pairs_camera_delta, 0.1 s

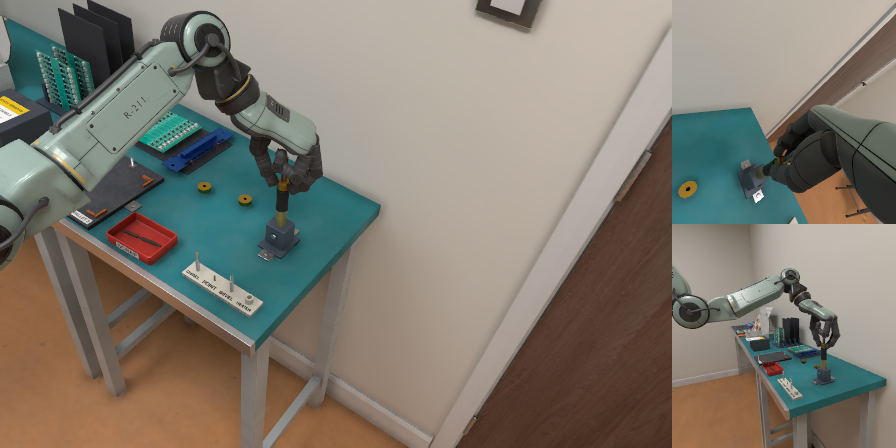R -86 -72 863, -12 72 69, 99 7 11, 13, tips 23 39 148, 31 70 149, 8 74 150, -14 52 68. Camera 702, 13 -72 -69

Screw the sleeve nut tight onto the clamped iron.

position x=+0 y=+1 z=+0 rotation rx=-0.1 ry=-0.3 rz=+0.0 grip=+10 thumb thumb_x=-3 thumb_y=-5 thumb_z=+0 index index_x=-1 index_y=+8 index_z=+0 middle middle_x=+0 middle_y=+5 middle_z=+0 ring ring_x=+0 ring_y=-2 ring_z=+5
